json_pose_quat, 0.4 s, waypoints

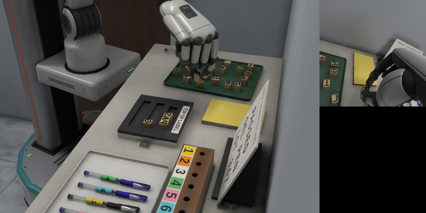R 611 -161 95, 4 -3 -100, 97 -26 4, 3, tips 30 47 177, 30 84 178, 7 57 90, -14 54 83, -30 53 78. Camera 1029 -981 598, -46 70 -55, 84 54 -2
{"arm": {"position": [0.611, -0.161, 0.095], "rotation": [0.023, 0.793, 0.609, 0.006], "gripper": 0.003, "thumb": [0.030, 0.047, 0.177], "index": [0.030, 0.084, 0.178], "middle": [0.007, 0.057, 0.090], "ring": [-0.014, 0.054, 0.083], "little": [-0.030, 0.053, 0.078]}}

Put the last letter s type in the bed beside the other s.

{"arm": {"position": [0.603, -0.242, 0.090], "rotation": [0.020, 0.685, 0.728, 0.009], "gripper": 0.000, "thumb": [0.031, 0.052, 0.176], "index": [0.030, 0.080, 0.177], "little": [-0.030, 0.054, 0.078]}}
